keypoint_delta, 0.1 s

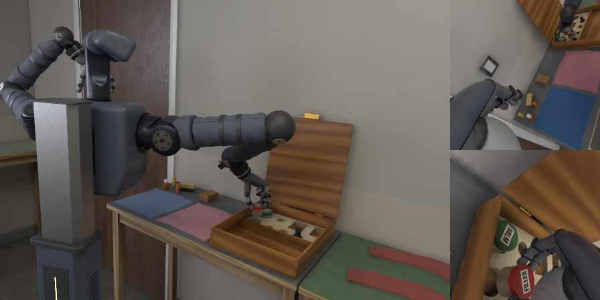R 151 476 1182, 16 95 -27, 84 1 54, 37, tips 15 20 124, 24 72 125, 6 72 125, -10 42 56, -22 41 51. L -501 81 1306, 4 100 -2, -97 3 -26, 96, tips 15 12 123, 21 -106 124, 4 -106 125, -13 -107 122, -28 -104 102. Base. Camera 564, 1 22 98, 100 -6 0

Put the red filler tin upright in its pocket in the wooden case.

R500512500513500509488499493t501510498i499494499m500494499r500500500l501499501 L500500500
